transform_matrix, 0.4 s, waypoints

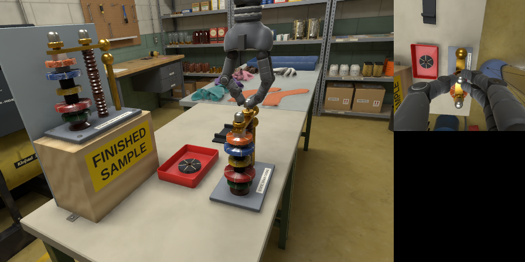R 495 -564 1123, 0 0 -100, -93 37 0, 7, tips 0 -16 176, 15 12 177, -15 14 178. Base. Camera 560 31 1306, 11 -91 -41, -99 -8 -8
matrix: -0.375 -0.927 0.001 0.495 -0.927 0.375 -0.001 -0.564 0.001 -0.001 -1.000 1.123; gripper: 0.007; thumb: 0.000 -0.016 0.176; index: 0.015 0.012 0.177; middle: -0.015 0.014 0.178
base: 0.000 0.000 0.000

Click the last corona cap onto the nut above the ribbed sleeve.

matrix: -0.375 -0.927 0.002 0.495 -0.927 0.375 -0.002 -0.563 0.001 -0.002 -1.000 1.110; gripper: 0.000; thumb: 0.000 -0.004 0.171; index: 0.015 0.003 0.174; middle: -0.015 0.002 0.173
